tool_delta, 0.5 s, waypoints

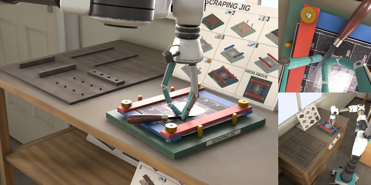R 110 459 1041, -3 100 -1, -38 -1 92, 6, tips 0 -12 199, 1 6 199, -8 6 199. Base. Camera 508, 0 36 93, 100 0 0

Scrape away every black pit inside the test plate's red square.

R512555505502500454494t500506499i496492498m506496498 B500500500
